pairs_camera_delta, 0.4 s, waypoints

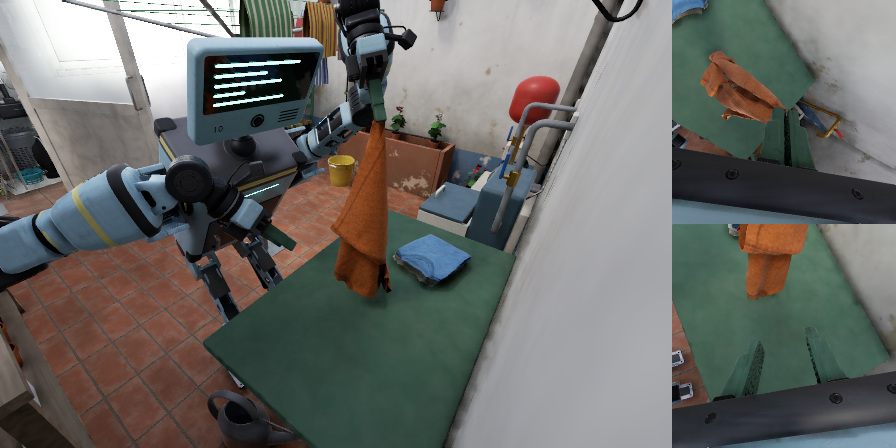R -107 36 610, 66 54 53, 58 9 -81, 44. L 84 -207 572, 20 98 10, -3 10 -99, 3. Base. Camera 1409, 3 -84 -55

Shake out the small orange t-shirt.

R: position x=+13 y=-19 z=+22 rotation rx=+6.4 ry=+10.9 rz=+5.7 grip=+3 | L: position x=+0 y=+0 z=+0 grip=+3 | base forward=+0 left=+0 turn_left=+0.0
